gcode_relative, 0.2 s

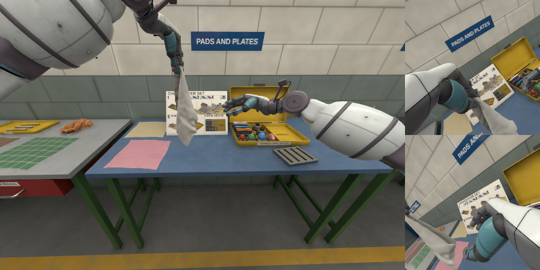R 850 -115 1106, -5 93 -35, 100 7 4, 56, tips 21 20 153, 30 96 155, 6 96 154. L 845 98 1277, 24 -13 -96, -95 17 -26, 0, tips 21 -51 153, 34 -62 155, 7 -60 154. Base. Camera 257 0 1302, 88 0 -48, 0 -100 0

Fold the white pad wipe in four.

T1 G91 G1 X-0.6 Y-2.3 Z-10.5 A5.0 B0.8 C-1.4 S56.4
